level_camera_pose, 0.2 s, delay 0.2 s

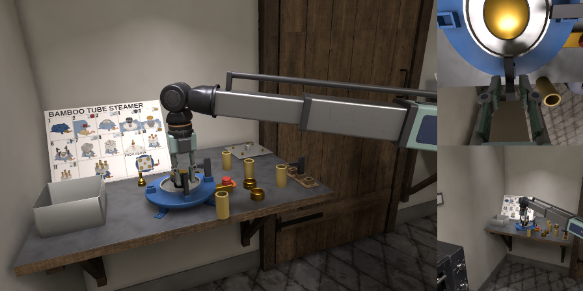R -110 324 711, 0 100 0, 95 0 32, 28. Base. Camera 430, -2 31 95, 100 5 0
R472581428500600500595500532028 B500500500

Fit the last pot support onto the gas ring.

R480570431500600500591500541028
